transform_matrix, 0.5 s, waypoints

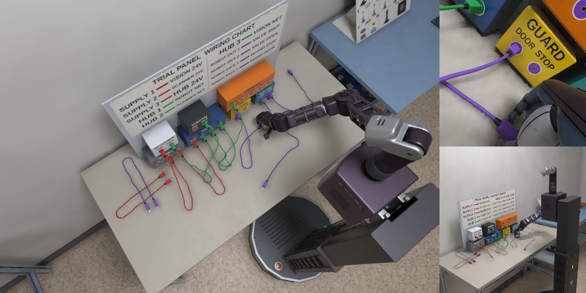R 501 -55 13, 0 -5 -100, 100 4 0, 17, tips 13 19 104, 13 60 105, 5 36 62, -8 33 55, -18 33 50. Base. Camera 80 473 1322, 32 -22 -92, -58 -81 -1
matrix: -0.043 0.999 0.004 0.501 0.998 0.043 -0.045 -0.055 -0.046 0.002 -0.999 0.013; gripper: 0.017; thumb: 0.013 0.019 0.104; index: 0.013 0.060 0.105; middle: 0.005 0.036 0.062; ring: -0.008 0.033 0.055; little: -0.018 0.033 0.050
base: 0.000 0.000 0.000

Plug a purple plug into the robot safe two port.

matrix: -0.043 0.999 0.007 0.501 0.998 0.043 -0.046 -0.055 -0.046 0.005 -0.999 0.013; gripper: 0.006; thumb: 0.012 0.025 0.104; index: 0.013 0.050 0.106; little: -0.018 0.033 0.049
